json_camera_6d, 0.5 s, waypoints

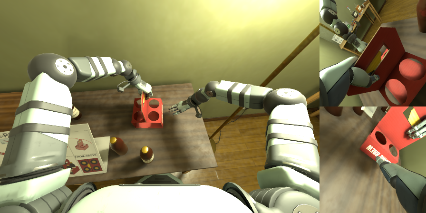R 142 45 772, 19 59 79, -93 -15 34, 25, tips 47 87 62, 22 121 81, 3 128 86, -14 117 87. L -83 -49 716, -10 54 84, -98 -18 0, 0, tips 13 -37 103, 17 -48 105, 4 -47 102, -10 -45 101. Base. Head 0 57. Camera 734, 0 -54 -84
{"right": {"position": [0.142, 0.045, 0.772], "rotation": [-0.320, 0.795, -0.515, -0.928, -0.153, 0.339], "gripper": 0.025, "thumb": [0.047, 0.087, 0.062], "index": [0.022, 0.121, 0.081], "middle": [0.003, 0.128, 0.086], "ring": [-0.014, 0.117, 0.087]}, "left": {"position": [-0.083, -0.049, 0.716], "rotation": [-0.151, 0.825, -0.545, -0.983, -0.181, -0.001], "gripper": 0.000, "thumb": [0.013, -0.037, 0.103], "index": [0.017, -0.048, 0.105], "middle": [0.004, -0.047, 0.102], "ring": [-0.010, -0.045, 0.101]}, "base": [0.000, 0.000, 0.000], "head": [-0.001, 0.999]}

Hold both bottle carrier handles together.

{"right": {"position": [0.141, 0.043, 0.783], "rotation": [-0.322, 0.798, -0.510, -0.927, -0.156, 0.341], "gripper": 0.025, "thumb": [0.047, 0.087, 0.062], "index": [0.022, 0.121, 0.081], "middle": [0.003, 0.128, 0.086], "ring": [-0.015, 0.122, 0.082]}, "left": {"position": [-0.084, -0.047, 0.718], "rotation": [-0.142, 0.826, -0.546, -0.985, -0.174, -0.008], "gripper": 0.000, "thumb": [0.015, -0.061, 0.089], "index": [0.017, -0.031, 0.096], "middle": [0.004, -0.040, 0.098], "ring": [-0.010, -0.044, 0.100]}, "base": [0.000, 0.000, 0.000], "head": [-0.018, 0.983]}
